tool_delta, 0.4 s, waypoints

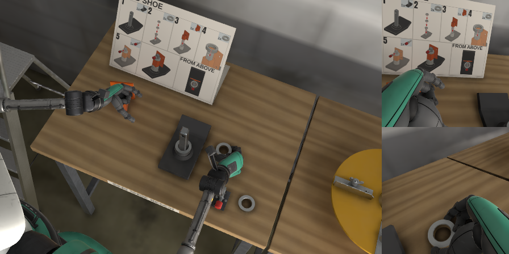R 181 1331 619, -21 70 69, 96 0 29, 32, tips 16 14 125, 15 79 126, 6 44 74, -10 40 66, -21 39 60. L -121 1210 716, 69 71 -15, -19 -3 -98, 56, tips 15 2 124, 15 -95 126, 6 -44 74, -10 -40 66, -22 -39 59. Base. Camera 1344, 4 88 47, 100 -5 0

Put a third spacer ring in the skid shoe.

R498500501500500500482t502536489i504461488m500500495r500500495l501500496 L442452432500502496499t500500500i500501500m500500500r500499499l501500500 B500500500
